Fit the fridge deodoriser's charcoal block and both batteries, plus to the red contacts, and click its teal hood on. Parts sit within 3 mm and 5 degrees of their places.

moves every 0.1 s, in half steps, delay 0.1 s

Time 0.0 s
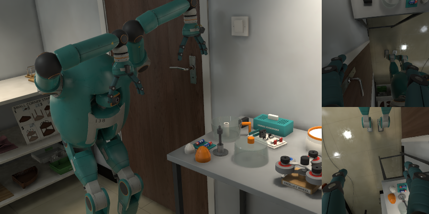C520 R458608607500600500581500559126t500425646i512574647m488574647e399563562 L533585668499600500419499441126t500575645i512426647m488426647e470548634

hold
B502499501
B507495503
B515489505
B523483507
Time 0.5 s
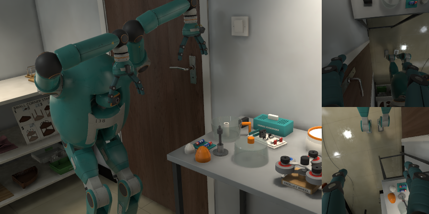C520 R458608604500600500580500560126t500425646i512574647m488574647e400563558 L533585667499600499420499440126t500575645i512426647m488426647e470548631

B530479510
B535475512
B540471514
B545468515
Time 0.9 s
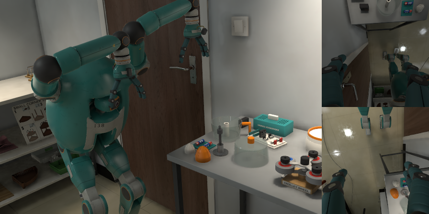C520 R461608588500600500578500563126t500425646i512574647m488574647e404563540 L534585652499600500422499437126t500575645i512426647m488426647e472548615

B548466517
B550465517
B551464518
B551465517
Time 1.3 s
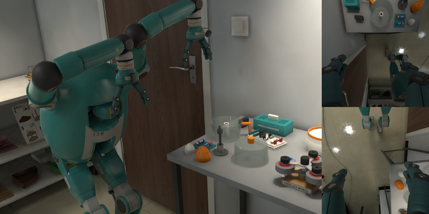C520 R467609564500600500575500566126t500425646i512574647m488574647e412563514 L536585632499600500425499434126t500575645i512426647m488426647e477548592

B550465517
B547467516
B543469515
B539472514
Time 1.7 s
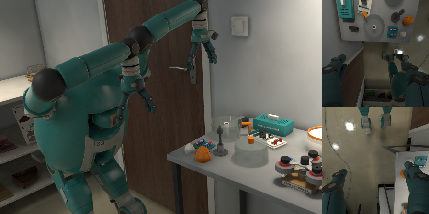C520 R473609542500600501571500570126t500425646i512574647m488574647e421563489 L539585613499600500429499430126t500575645i512426647m488426647e482548571

B533477512
B527481509
B520486507
B513491504
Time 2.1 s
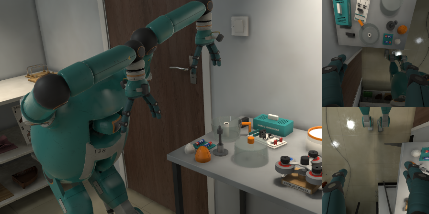C520 R478609529500600501569500572126t500425646i512574647m488574647e427563475 L542585602499600500431500428126t500575645i512426647m488426647e485548558

hold
hold
hold
hold
